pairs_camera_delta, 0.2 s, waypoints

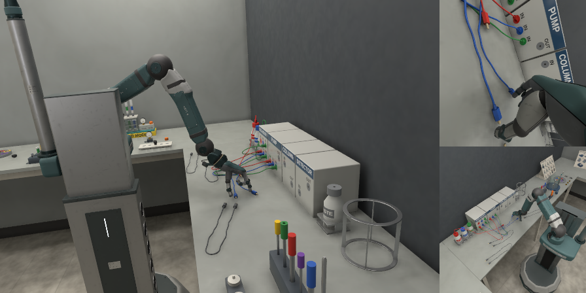R 86 186 1261, 22 97 -11, 93 -18 32, 49, tips 15 3 124, 15 91 125, 6 43 75. Base. Camera 588, -8 -95 -30

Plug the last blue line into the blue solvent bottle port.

position x=-17 y=-3 z=-4 rotation rx=+0.0 ry=+0.4 rz=+0.2 grip=-1 thumb thumb_x=+0 thumb_y=+0 thumb_z=+0 middle middle_x=+0 middle_y=+0 middle_z=+0 | base forward=+0 left=+0 turn_left=+0.0
